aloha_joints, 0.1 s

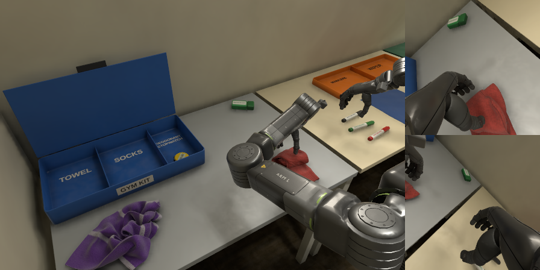R joints 86 76 -67 121 72 -69 35, 478 -307 153, 0 0 -100, 98 21 0, 60, tips 15 9 124, 21 84 125, 4 84 125, -13 85 121, -28 86 109. L joints 85 11 -79 90 56 -94 78, 510 -33 55, -28 -2 -96, -96 -6 28, 62, tips 15 -8 124, 21 -85 126, 4 -85 125, -12 -86 122, -27 -87 110. Torso joints 186. Base. Camera -42 607 777, 69 -35 -64, -47 -88 -3
[1.485, 0.198, -1.371, 1.573, 0.970, -1.641, 1.360, 0.65, 0.015, -0.008, 0.124, 0.021, -0.085, 0.126, 0.004, -0.085, 0.125, -0.012, -0.086, 0.122, -0.027, -0.087, 0.110, 1.505, 1.328, -1.175, 2.115, 1.259, -1.207, 0.607, 0.62, 0.015, 0.009, 0.124, 0.021, 0.084, 0.125, 0.004, 0.084, 0.125, -0.013, 0.085, 0.121, -0.028, 0.086, 0.109, 0.186, 0.000, 0.000, 0.000]

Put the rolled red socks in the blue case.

[1.445, 0.196, -1.389, 1.547, 0.942, -1.608, 1.359, 0.63, 0.015, -0.010, 0.124, 0.021, -0.085, 0.126, 0.004, -0.084, 0.125, -0.012, -0.084, 0.122, -0.028, -0.090, 0.108, 1.506, 1.328, -1.175, 2.115, 1.260, -1.207, 0.607, 0.62, 0.015, 0.009, 0.124, 0.021, 0.084, 0.125, 0.004, 0.084, 0.125, -0.013, 0.085, 0.121, -0.028, 0.086, 0.109, 0.186, 0.000, 0.000, 0.000]
